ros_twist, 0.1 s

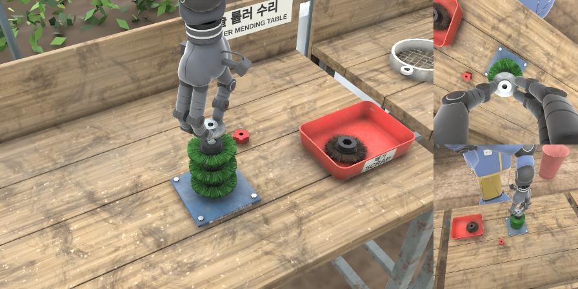R 767 -87 201, 1 0 -100, -21 98 0, 31, tips 0 -28 176, 15 26 178, -15 26 178. Base. Camera 245 347 746, 56 -49 -67, -68 -73 -4

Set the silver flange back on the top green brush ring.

twist: {linear: {x: 0.001, y: 0.000, z: -0.009}, angular: {x: 0.00, y: 0.00, z: 0.00}}
gripper: {position: 0.016}
thumb: {thumb_x: 0.000, thumb_y: 0.000, thumb_z: 0.000}
index: {index_x: 0.000, index_y: 0.000, index_z: 0.000}
middle: {middle_x: 0.000, middle_y: 0.000, middle_z: 0.000}
cmd_vel: {linear: {x: 0.000, y: 0.000}, angular: {z: 0.00}}
